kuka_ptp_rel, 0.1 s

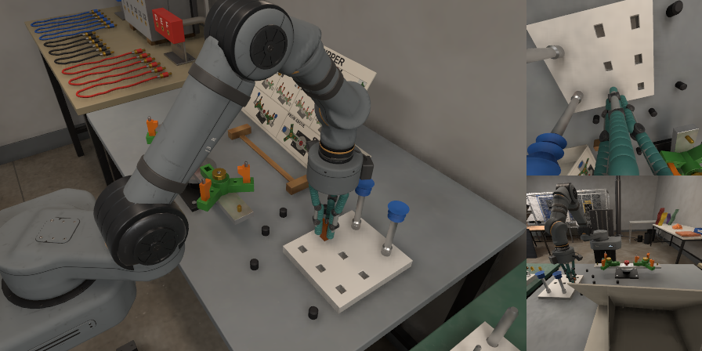R joints 37 -36 33 107 -12 47 47, 551 -95 896, 0 0 -100, -87 -49 -1, 15. Torso joints 744. Base. Camera 108 -519 1523, 43 65 -63, 83 -56 0

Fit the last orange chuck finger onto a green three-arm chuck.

PTP_REL {A1 -0.08, A2 0.04, A3 -0.43, A4 -0.05, A5 -0.17, A6 0.56, A7 -0.10}
GRIP(6.9)
